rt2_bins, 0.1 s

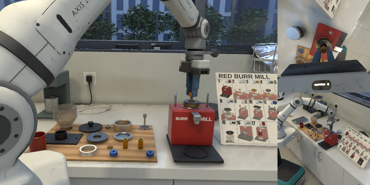R 622 283 1004, 0 0 -100, 3 -100 0, 19. Base. Camera 154 -308 1158, 39 90 -21, 92 -39 2

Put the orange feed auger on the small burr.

0 128 128 125 128 128 128 231 128 128 128
